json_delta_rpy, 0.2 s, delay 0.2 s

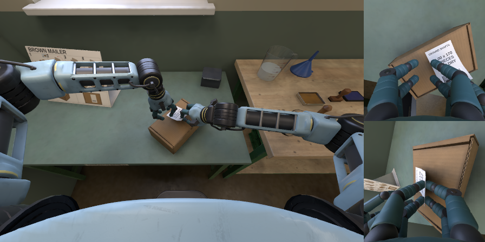R 460 -20 132, 51 50 -70, -42 -57 -71, 0, tips 19 -4 130, 19 7 130, -19 6 131, -19 -5 131. L 464 73 141, 10 -9 -99, 38 -92 13, 22, tips 18 19 131, 19 -19 131, -19 -19 131, -19 20 131. Base. Head 0 57. Camera 124 -1 606, 54 0 -84, 0 -100 0

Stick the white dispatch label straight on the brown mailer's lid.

{"right": {"position": {"x": -0.5, "y": -0.9, "z": -4.4}}, "left": {"position": {"x": 8.4, "y": -11.2, "z": -9.4}, "rotation": {"roll": 1.5, "pitch": 1.8, "yaw": 0.0}}}
